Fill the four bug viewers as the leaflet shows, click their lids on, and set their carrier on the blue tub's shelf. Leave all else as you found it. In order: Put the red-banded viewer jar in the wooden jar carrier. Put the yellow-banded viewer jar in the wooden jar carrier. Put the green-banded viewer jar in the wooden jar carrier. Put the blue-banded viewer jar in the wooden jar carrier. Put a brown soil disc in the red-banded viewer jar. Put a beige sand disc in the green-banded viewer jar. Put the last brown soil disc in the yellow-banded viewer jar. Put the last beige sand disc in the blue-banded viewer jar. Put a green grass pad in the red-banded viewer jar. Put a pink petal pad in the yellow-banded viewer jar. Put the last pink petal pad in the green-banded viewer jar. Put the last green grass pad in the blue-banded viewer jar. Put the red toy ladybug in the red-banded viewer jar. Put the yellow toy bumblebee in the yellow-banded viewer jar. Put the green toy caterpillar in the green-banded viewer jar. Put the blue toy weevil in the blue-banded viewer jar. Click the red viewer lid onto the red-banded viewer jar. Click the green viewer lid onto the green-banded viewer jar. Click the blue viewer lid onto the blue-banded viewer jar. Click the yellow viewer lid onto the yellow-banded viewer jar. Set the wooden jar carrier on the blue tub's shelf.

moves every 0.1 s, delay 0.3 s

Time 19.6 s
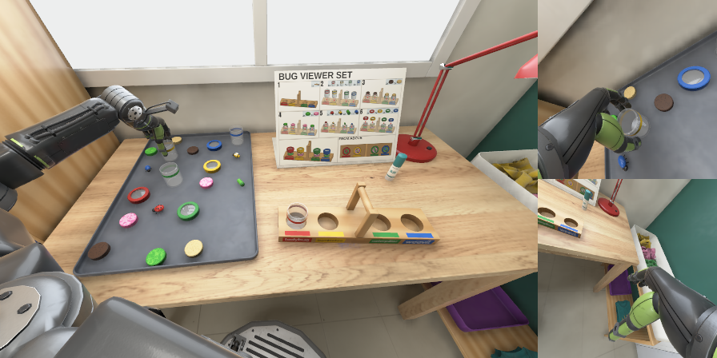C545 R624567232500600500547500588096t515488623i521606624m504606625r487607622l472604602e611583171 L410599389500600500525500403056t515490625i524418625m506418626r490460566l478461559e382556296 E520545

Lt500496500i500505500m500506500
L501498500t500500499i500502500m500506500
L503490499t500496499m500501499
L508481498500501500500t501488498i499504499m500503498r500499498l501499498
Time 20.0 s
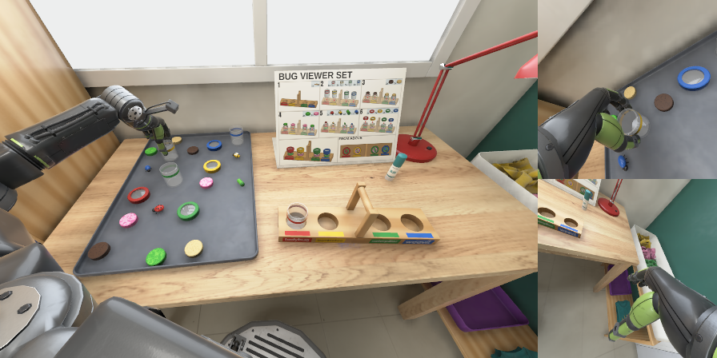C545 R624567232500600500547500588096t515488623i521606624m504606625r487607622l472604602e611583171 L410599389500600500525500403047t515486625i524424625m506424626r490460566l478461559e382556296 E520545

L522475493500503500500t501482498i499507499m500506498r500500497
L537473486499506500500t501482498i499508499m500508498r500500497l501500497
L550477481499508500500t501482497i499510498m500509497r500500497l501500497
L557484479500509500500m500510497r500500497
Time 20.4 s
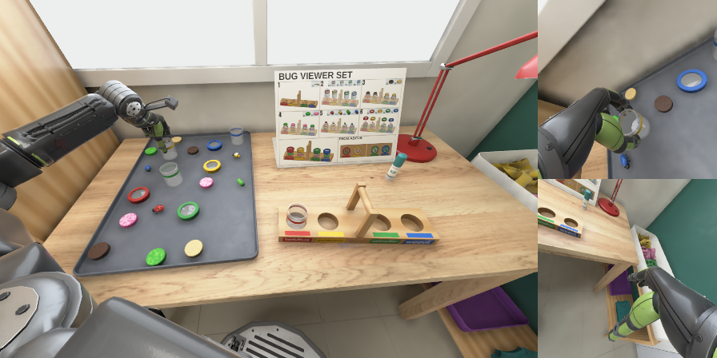C545 R624567232500600500547500588096t515488623i521606624m504606625r487607622l472604602e611583171 L411595388500600500524500403045t515485624i524425625m506425625r490460566l479461559e383555296 E520545

L559489478500509500500r500500497l500500498
L560491477499509500500m500509498r500500497l500500498e513497518
L560491477499509500500
L560492477499509500500r500499497l500499498
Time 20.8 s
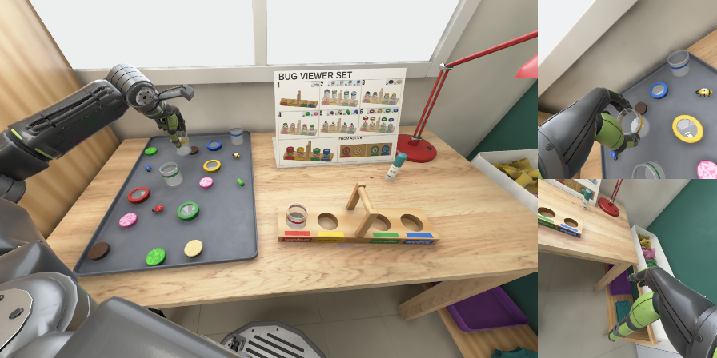C545 R624568232500600500547500588096t515488623i521606624m504606625r487607622l472604602e611583172 L428586382500600500515500401043t515484624i524426625m506426625r490460562l479461556e385555300 E520545

L559493477499510500500
L559493477500510499500
L560493476500509499500r500499499l500499499e533495527
L560494475499509500500
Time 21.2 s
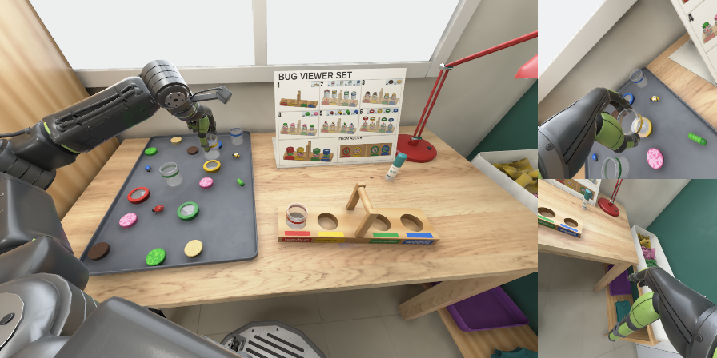C545 R624568232500600500547500588096t515488623i521606624m504606625r487607622l472604602e610583171 L457581370500600500500500400043t515484624i524426625m506426625r490460559l479460553e393554309 E520545

L558494474499510500500
L557495474500510500500r499499499l500499499
L557495472500510500500
L556497470500510500500e548493516
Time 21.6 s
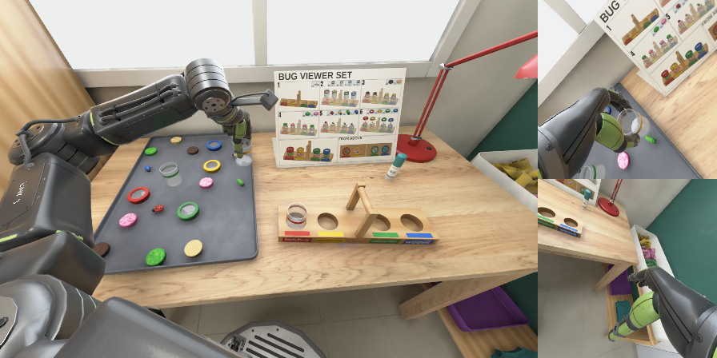C545 R624568232500600500547500588096t515488623i521606624m504606625r487607622l472604602e610583171 L483579359500600500486500401043t515484624i524426625m506426625r490459557l478459551e407553321 E520545

L553500466500510499500
L550503462500511499500
L545507457499511500500
L539512455499511500500
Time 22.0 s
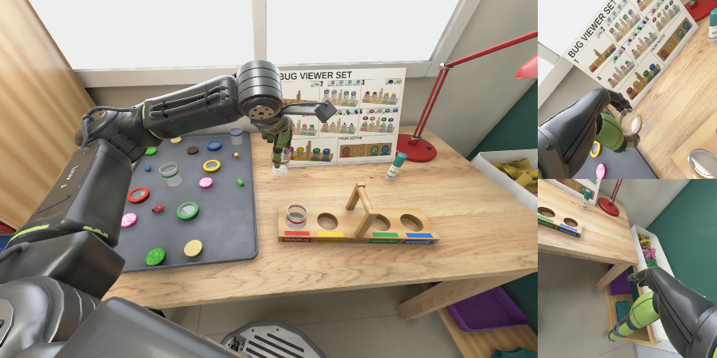C545 R623568232500600500547500588096t515488623i521606624m504606625r487607622l472604602e610583171 L509577347499600500471500404043t515484624i524426625m506426625r490458556l478458551e428551330 E520545

L530519459500509499500
L521523467500507499500e526507500
L512521480e515508499
L504516492500502500500
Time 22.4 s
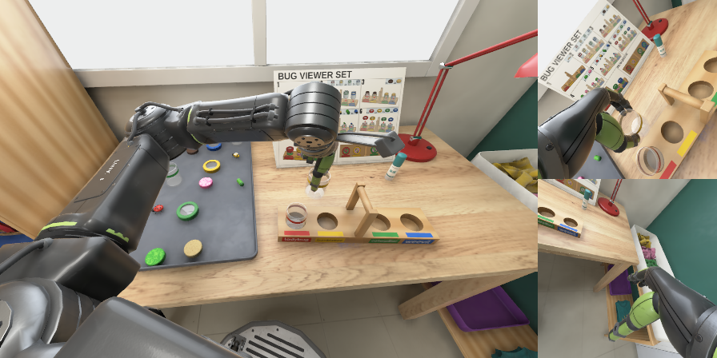C545 R623568232500600500547500588096t515488623i521606624m504606625r487607622l472604602e610583172 L527579331499600500457499410043t515484624i524426625m506426625r490458556l478458551e448551333 E520545

L500509499
hold
hold
L499500500
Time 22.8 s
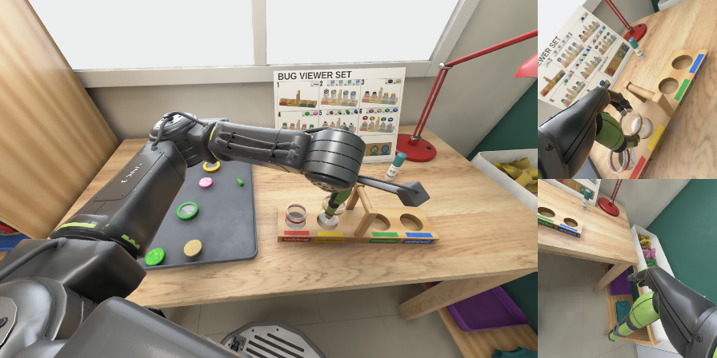C545 R623568232500600500547500588096t515488623i521606624m504606625r487607622l472604602e610583172 L535589319500600500449500414043t515484624i524426625m506426625r490458556l478458551e455555332 E520545

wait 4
L498499501
hold
hold
L499499500
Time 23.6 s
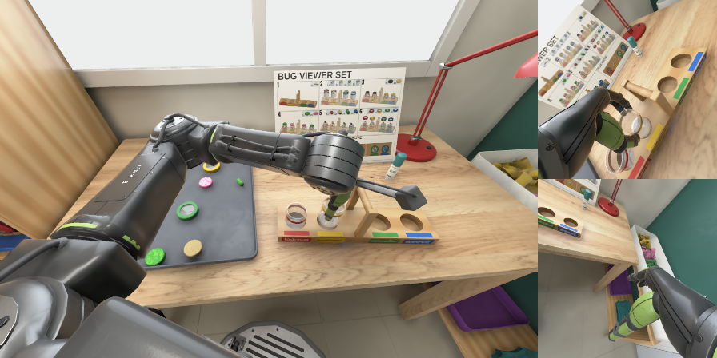C545 R623568232500600500547500588096t515488623i521606624m504606625r487607622l472604602e610583172 L535590319500600500449500414043t515484624i524426625m506426625r490458556l478458551e455555332 E520545

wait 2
L500502503496500500500
L500504505492500500500
L500505505491500501500
L501505504493500503500
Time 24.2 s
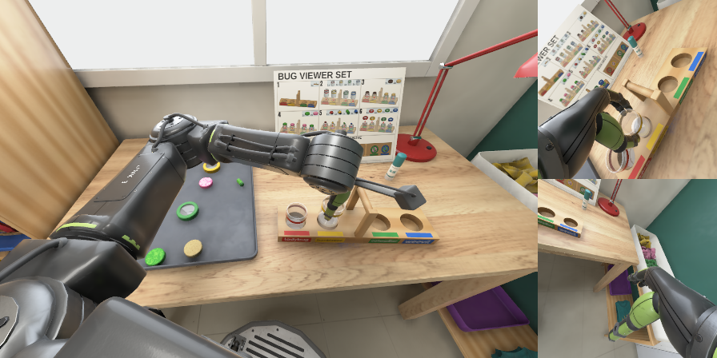C545 R623568232500600500547500588096t515488623i521606624m504606625r487607622l472604602e610583172 L535590319500600499449499414043t515484624i524426625m506426625r490458556l478458551e455555332 E520545

L501505503496500503500
L501504502
L500502501501500499500
L499501501503500498500
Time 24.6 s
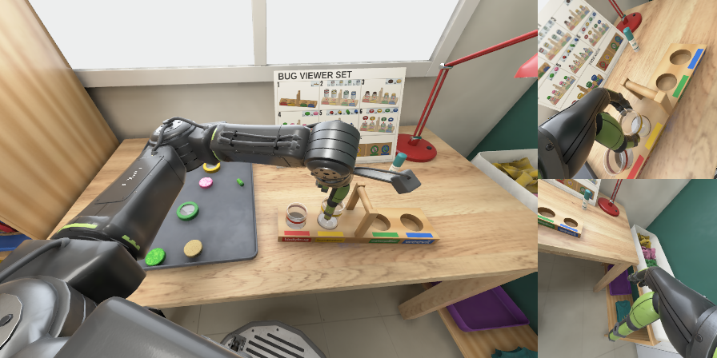C545 R623568232500600500547500588096t515488623i521606624m504606625r487607622l472604602e610583172 L535592320497599488450488415043t515484624i524426625m506426625r490458556l478458551e454558332 E520545

L498502499505500497500
L497504497507500496500
L497505497507500496500
L497507497505500497500
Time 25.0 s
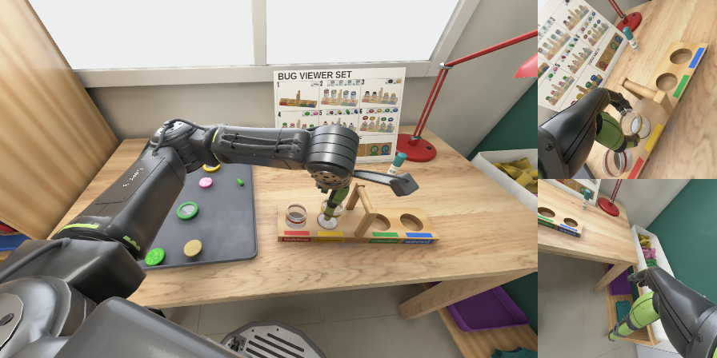C545 R623568232500600500547500588096t515488623i521606624m504606625r487607622l472604602e610583172 L535593320498600490449491414043t515484624i524426625m506426625r490458556l478458551e454558332 E520545

L498507498502500498500
L499507499
L499504500
hold
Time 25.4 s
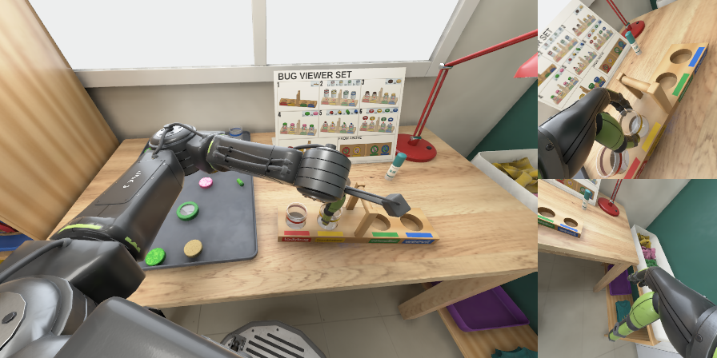C545 R623568232500600500547500588096t515488623i521606624m504606625r487607622l472604602e610583172 L535596319503600499449500414043t515484624i524426625m506426625r490458556l478458551e452560332 E520545

hold
L499500501t500491499i500505499m500504499
Lt501500500i500501500m500501500
Lt500502500i500498500m500498500
L499498501t500504500i500496500m500496500
L499490500t500508500i500489500m500489500r500501502l500501501
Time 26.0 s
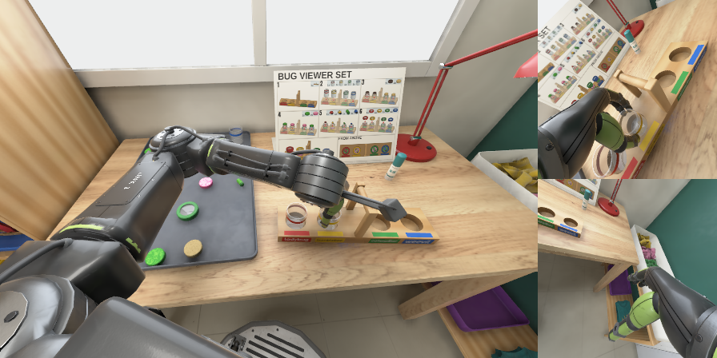C545 R623568232500600500547500588096t515488623i521606624m504606625r487607622l472604602e610583172 L535598319503600499449501414045t515486624i524426625m506426625r490458556l478458551e452562332 E520545

L498481501500499500500m500490500r500501506l501503503
L490477504500498500500t500503500m500494500r500500505l501502506e495485501
L478478508500496500500t500499500r500500503l501501503e480485502
L461483515500493500500r500500502l500500502
L448488520500490500500r500500502l500500502
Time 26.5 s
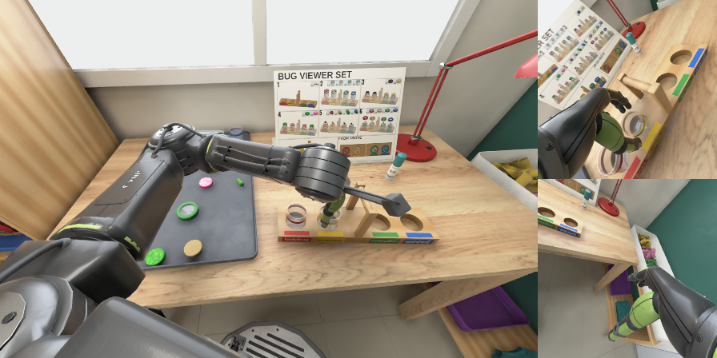C545 R623568232500600500547500588096t515488623i521606624m504606625r487607622l472604602e610583172 L534594319503600499450501414061t515493624i524416625m506416625r490459558l478459552e452560332 E520545

L441493522500489501500
L440495522500489501500r500500502
L440495523500489501500r500500502l501500502e440497481
L440495523500488501500e442494476
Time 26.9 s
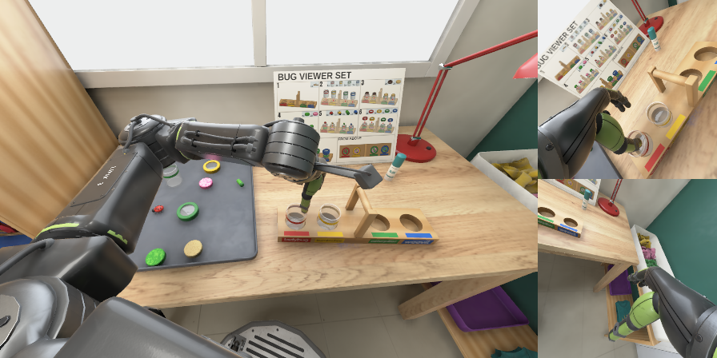C545 R623568232500600500547500588096t515488623i521606624m504606625r487607622l472604602e610583171 L519586325504600500459501409062t515492624i524414625m506415625r490459562l478460556e437556332 E520545

L439496522499488502500r500501501
L439496523499489502500r500501501l500500501
L439497524500489501500
L438499523500488501500
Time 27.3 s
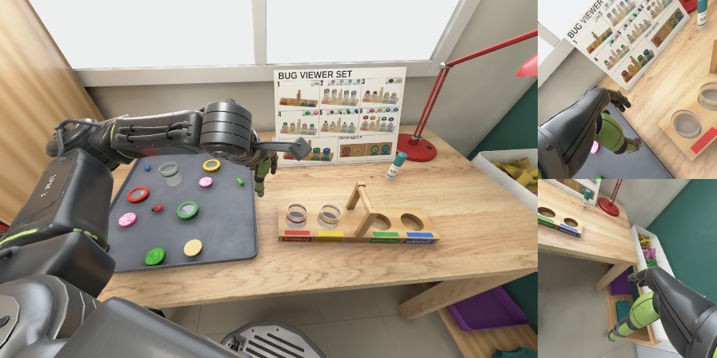C545 R624567231500600500547500588096t515488623i521606624m504606625r487607622l472604602e611582172 L493583335503600501475501403062t515492624i524414625m506415625r490459565l479461559e411554323 E520545

L439501522500488501500e462494458
L439502522500488501500
L439504522500488500500
L440507521500489500500
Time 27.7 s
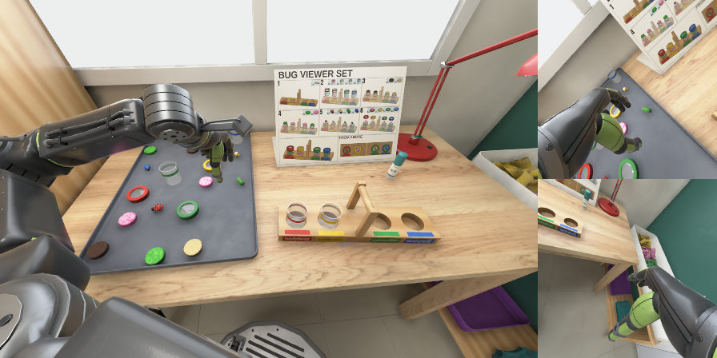C545 R624566232500600500547500588096t515488623i521606624m504606625r487607622l472604602e611582172 L469582343501600500490500401062t515492624i524414625m506415625r490460566l478461559e390553307 E520545

L445508519500490501500
L454508516501491501500
L469506511501494500500
L481503507500496500500
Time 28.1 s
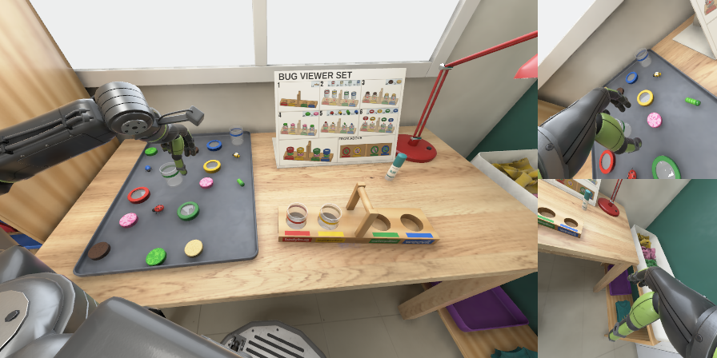C545 R624568232500600500547500588096t515488623i521606624m504606625r487607622l472604602e610583172 L443585352501600500508500400062t515492624i524414625m506415625r490460566l478461560e378552288 E520545

L491501504
hold
hold
hold
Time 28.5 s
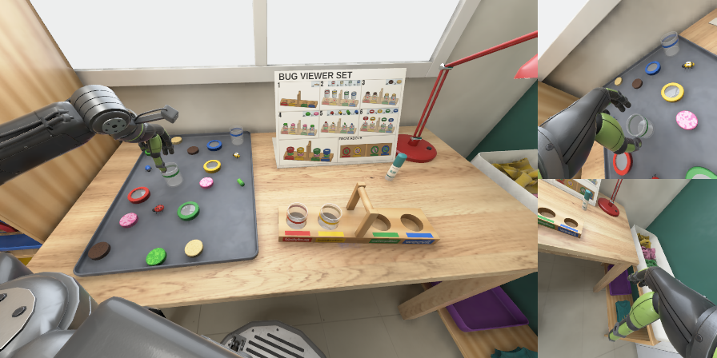C545 R624568232500600500547500588096t515488623i521606624m504606625r487607622l472604602e611583172 L424588358501600500520500402062t515492624i524414625m506415625r490460566l478461560e375551281 E520545

hold
hold
L502500501
hold
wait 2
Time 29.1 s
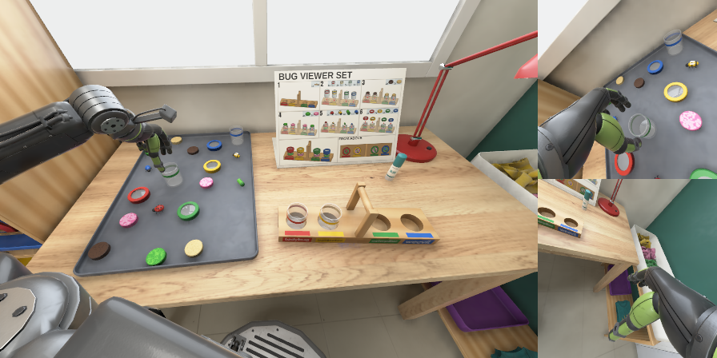C545 R624568232500600500547500588096t515488623i521606624m504606625r487607622l472604602e611583172 L424588358500600500520500402062t515492624i524414625m506415625r490460566l478461560e374551281 E520545

L501506501
L500513501
L500518500
L500519500500500501500
L500517501
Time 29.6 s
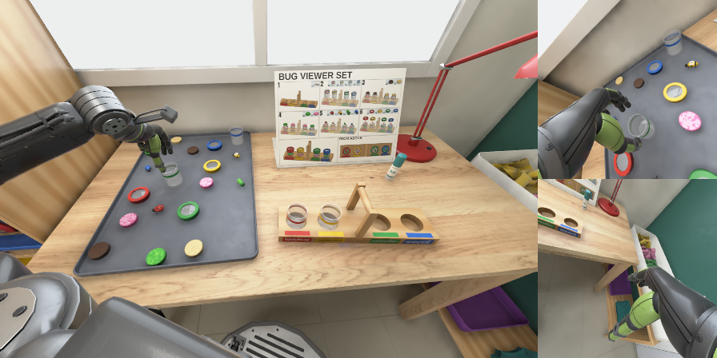C545 R624568232500600500547500588096t515488623i521606624m504606625r487607622l472604602e611583172 L424588358500600500520500402062t515492624i524414625m506415625r490460566l478461560e375551281 E520545

L501514501
L500507500
L500502500
hold
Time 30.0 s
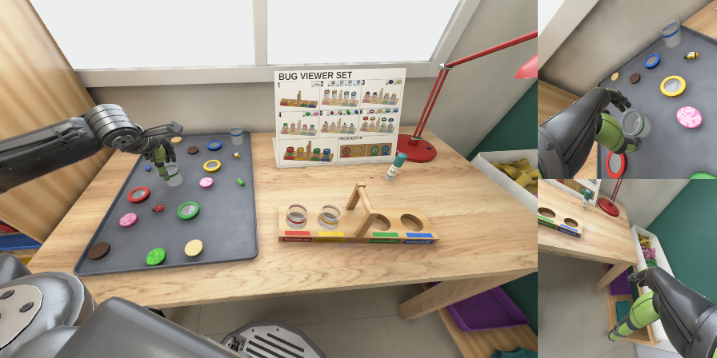C545 R624568232500600500547500588096t515488623i521606624m504606625r487607622l472604602e611583172 L424597358500600500520500402062t515492624i524414625m506415625r490460566l478461560e374551280 E520545

hold
Lt500495500i499506500m500505500
hold
Lt500495500i500505500m500505500
Lt500496500i500505500m500505500
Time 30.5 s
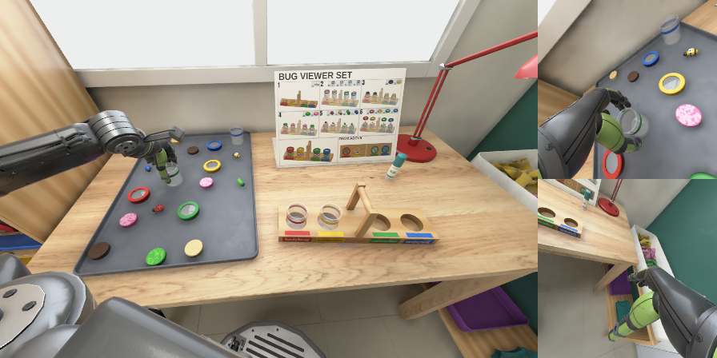C545 R624568232500600500547500588096t515488623i521606624m504606625r487607622l472604602e611583172 L424599358500600500520500402062t515492624i524414625m506415625r490460566l478461560e374551280 E520545

Lt500496500i500505500m500505500
Lt499496500i500505500m500505500
Lt499496500i500505500m500505500
L501498501t500498500i500501500m500501500
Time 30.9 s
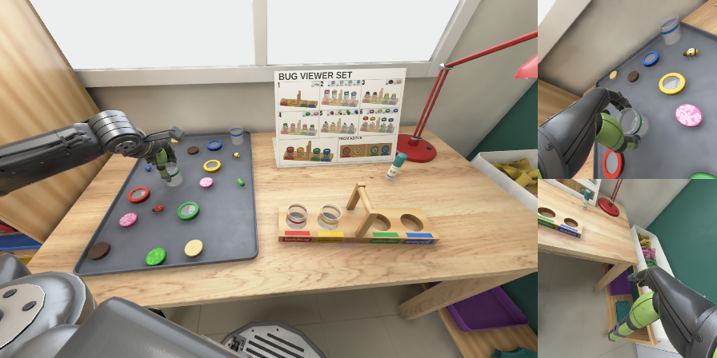C545 R624568232500600500547500588096t515488623i521606624m504606625r487607622l472604602e611583172 L424599358500600500520500402050t516486624i524421625m506421625r490460566l478461560e374551280 E520545

L504490501t501491499i499503500m500503499r500500499l501500499
L511481501500501500500t502484498i499506499m500506498r500500497l501500497
L527476501500503500500t502482497i499508499m500508498
L544476501500505500500t501482496i499510498m500510497r500500497l501500497
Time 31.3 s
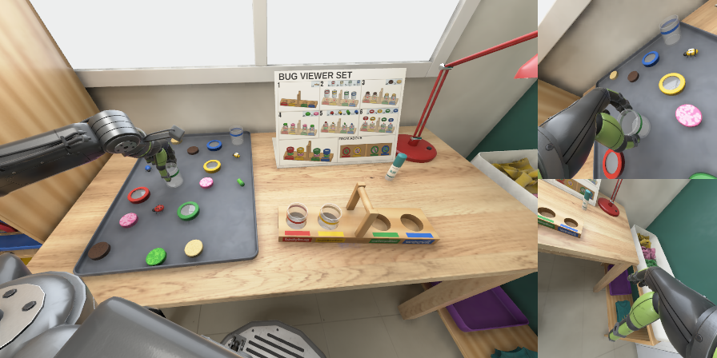C545 R624568232500600500547500588096t515488623i521606624m504606625r487607622l472604602e611583172 L424598358500600500520500402045t515485625i524425626m506425626r490460566l478461560e374551280 E520545

L557481501499506500500i499511498r500500497
L563487500499506500500t501483497l500500498e530504550
L566491500500507500500t501482497i499510498r500500497l500500498
L566492500500507500500
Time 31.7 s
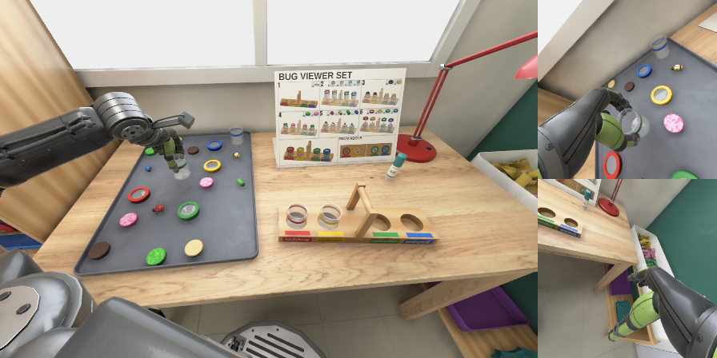C545 R624568232500600500547500588096t515488623i521606624m504606625r487607622l472604602e611583172 L435589358500600501516501401043t516483624i524425626m506425625r490460563l479461556e378553289 E520545

L566494500499507500500r500499497l500499498
L566495500500507500500
L567496499500507499500e552497534
L566496499500507499500r500499498l500499498
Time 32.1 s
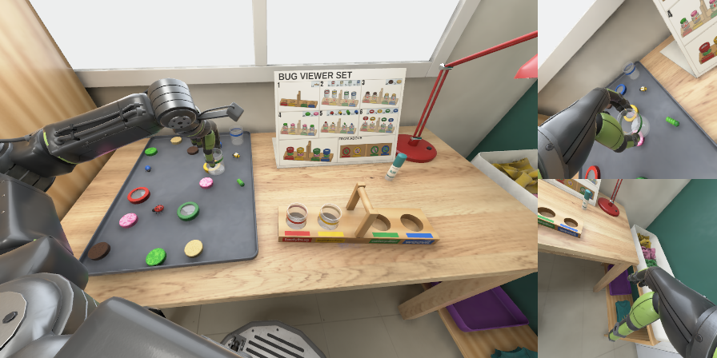C545 R624568232500600500547500588096t515488623i521606624m504606625r487607622l472604602e610583171 L460585358500600500507500400043t515483624i524425625m506426625r490460560l479460554e394555310 E520545

L565496498500507500500
L565497497500508500500
L566496496501508499500r500498499
L565496495501508499500e558494509
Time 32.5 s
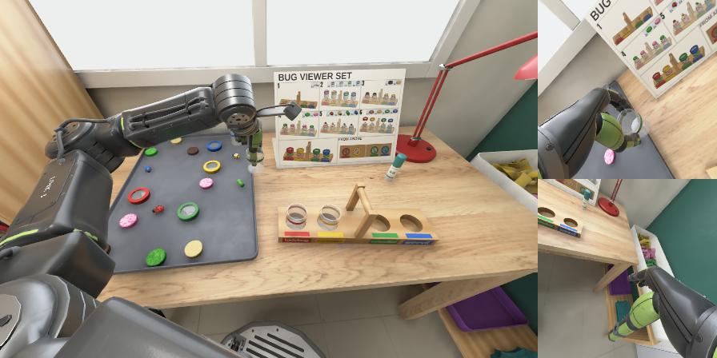C545 R624568232500600500547500588096t515488623i521606624m504606625r487607622l472604602e610584171 L492583358500600500496500400043t515483624i524426625m506426625r490459557l478459552e417555326 E520545

L564496494500508499500e556491503
L564495492500509499500e555492499
L563495488501510499500e554494495
Re500500500 L562495484501511499500e553493491
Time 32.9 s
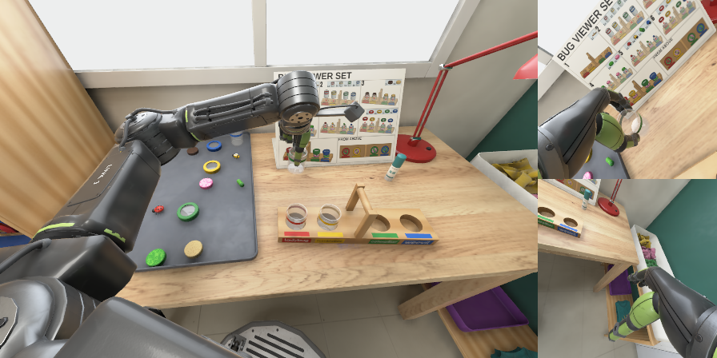C545 R623568232500600500547500588096t515488623i521606624m504606625r487607622l472604602e610583171 L521582356500600500484500401043t515483624i524426625m506426625r490457556l478459551e443553332 E520545

L558497475500513499500e548495488
L551499466500514499500e540497487
L538500454500516499500
L523507445500518499500
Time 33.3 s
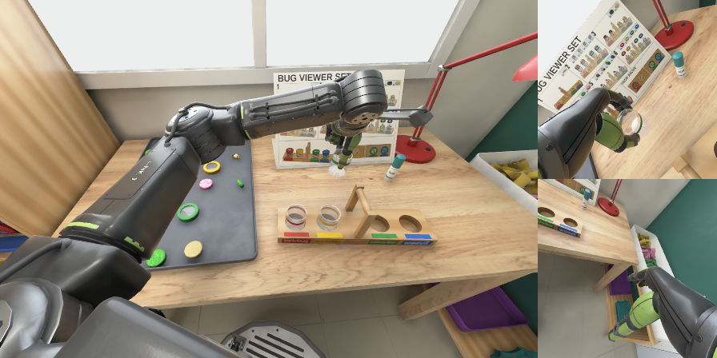C545 R623569232500600500547500588096t515488623i521606624m504606625r487607622l472604602e609584171 L546581351500600500471500404043t515483624i524426625m506426625r490457556l478459551e467551330 E520545

L510514447500517499500
L501519457500513499500
L498520475500507500500
L498517489500503500500
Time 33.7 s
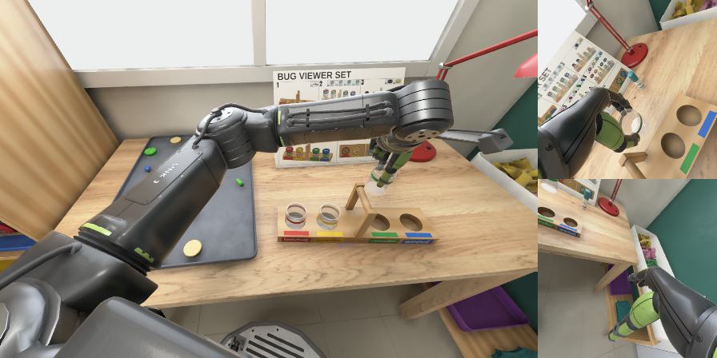C545 R623568232500600500547500588096t515488623i521606624m504606625r487607622l472604602e610583172 L567581331500600500447499415043t515483624i524426625m506426625r490457556l478459551e480550326 E520545

L499509497
hold
L499499501499500500500
hold
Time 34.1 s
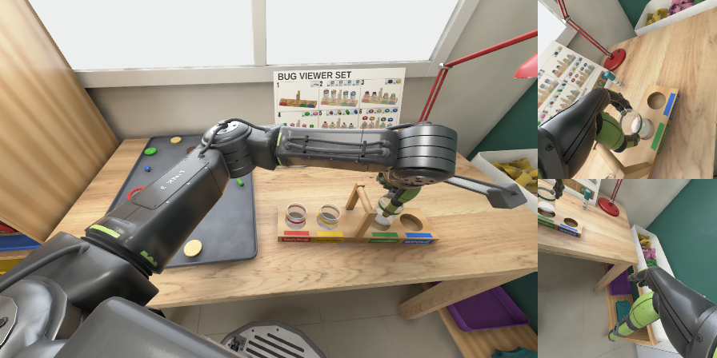C545 R623568232500600500547500588096t515488623i521606624m504606625r487607622l472604602e610583172 L568589318500600500437500422043t515483624i524426625m506426625r490457556l478459551e480555326 E520545

hold
hold
hold
L497499500
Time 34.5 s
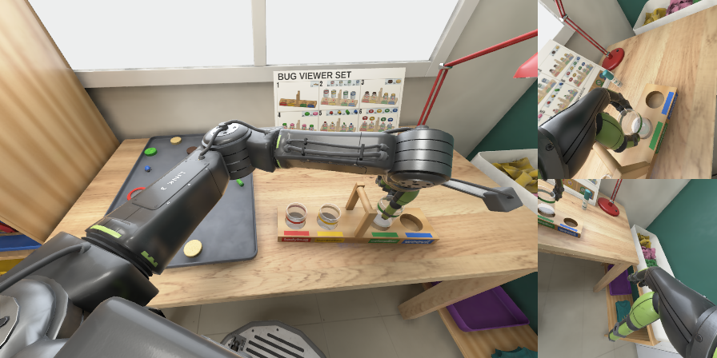C545 R623568232500600500547500588096t515488623i521606624m504606625r487607622l472604602e610583172 L568590318500600500437500423043t515483624i524426625m506426625r490457556l478459551e480556326 E520545

hold
hold
hold
L501503502497500501500
L502505503493500503500
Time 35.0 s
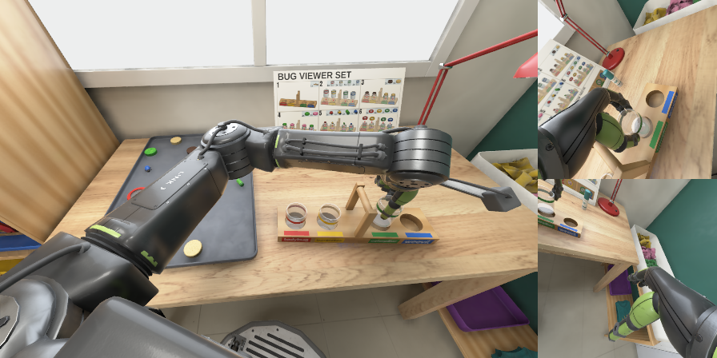C545 R623568232500600500547500588096t515488623i521606624m504606625r487607622l472604602e610583172 L567589318500600500437500423043t515483624i524426625m506426625r490457556l478459551e480556326 E520545

L502506503492500505500e505495498
L502506504493500505500e505490498
L501504503496500503500e505494498
L500502501t502481497e503495499
